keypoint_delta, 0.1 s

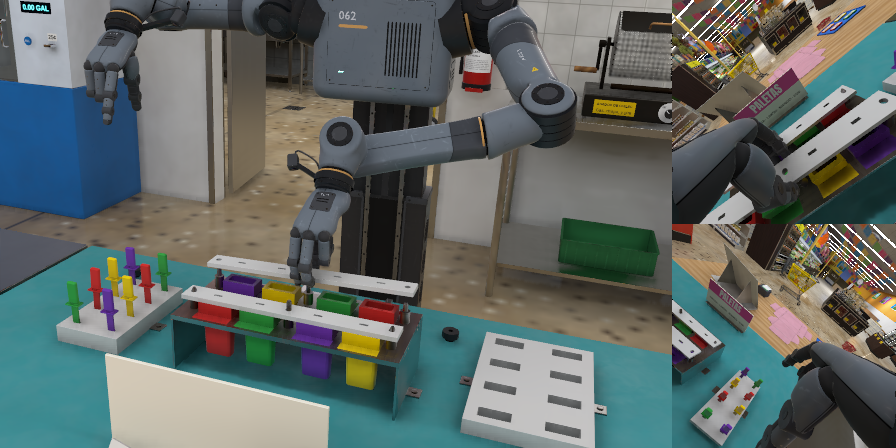R -369 252 1202, 0 100 0, -25 0 -97, 71, tips 17 -13 122, 29 105 124, 6 44 75, -13 40 67. L -25 467 1022, 0 100 -1, 32 1 95, 30, tips 16 -22 123, 25 -69 125, 6 -69 125, -13 -42 57. Base. Camera 622, 1 35 94, 100 -4 0

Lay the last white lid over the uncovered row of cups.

R500500500502500505499500496t500500500i500500500m500500500r500500500 L503503500490500488499501516t503472491i499516496m500515494r500501500 B500500500
